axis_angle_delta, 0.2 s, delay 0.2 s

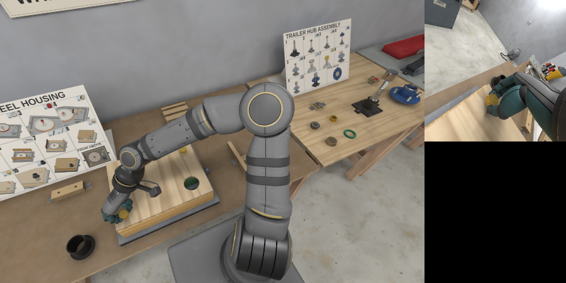R 301 270 898, 0 0 -100, -25 97 0, 16, tips 7 24 104, 18 53 105, 4 54 105. Base. Camera 9 128 1484, 57 -26 -78, -41 -91 0

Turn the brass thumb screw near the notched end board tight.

position: 0.0 0.0 0.1; rotation: -0.01 0.01 -1.00 19.3; gripper: 0.0; thumb: 1.5 1.9 -0.6; index: -0.1 -1.2 -0.4; middle: 0.0 -0.6 -0.2
base: 0.0 0.0 0.0
